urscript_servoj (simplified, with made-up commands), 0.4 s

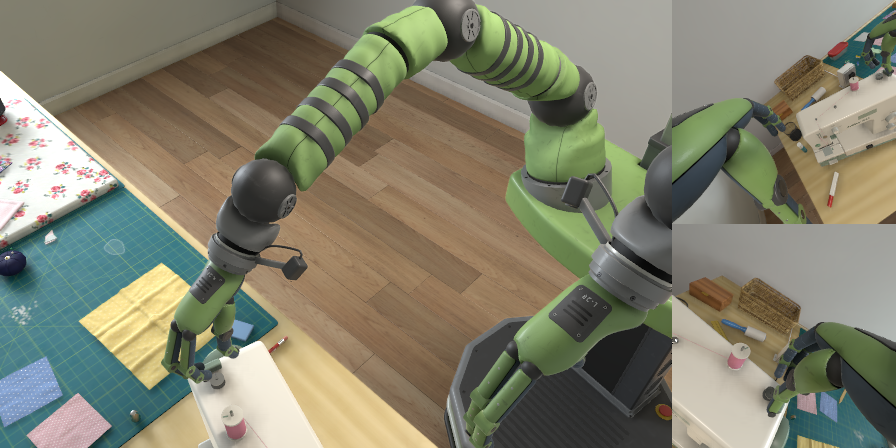R joints -12 50 -4 61 -27 34 14, 861 -134 346, 6 1 -100, 99 12 6, 33, tips 15 17 147, 23 64 144, 6 65 144. L joints -18 14 -2 93 -37 45 30, 654 191 503, 0 0 -100, -100 0 0, 118, tips 15 27 141, 23 -110 144, 6 -110 144. Torso joints 528. Camera 973 336 1041, -39 -59 -70, -82 58 -3
right: servoj([-0.2145, 0.8684, -0.0672, 1.0648, -0.4718, 0.5861, 0.2480])
right: rq_move(184)
right: set_thumb([0.015, 0.017, 0.147])
right: set_index([0.023, 0.064, 0.144])
right: set_middle([0.006, 0.065, 0.144])
left: servoj([-0.3134, 0.2504, -0.0356, 1.6286, -0.6417, 0.7838, 0.5161])
left: rq_move(0)
left: set_thumb([0.015, 0.027, 0.141])
left: set_index([0.023, -0.110, 0.144])
left: set_middle([0.006, -0.110, 0.144])
set_torso([0.528])

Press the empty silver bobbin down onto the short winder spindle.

right: servoj([-0.2773, 0.6667, -0.1031, 1.2931, -0.4925, 0.5752, 0.2980])
right: rq_move(182)
right: set_thumb([0.014, 0.017, 0.147])
right: set_index([0.023, 0.065, 0.144])
right: set_middle([0.006, 0.066, 0.143])
left: servoj([-0.3132, 0.2514, -0.0356, 1.6277, -0.6415, 0.7837, 0.5158])
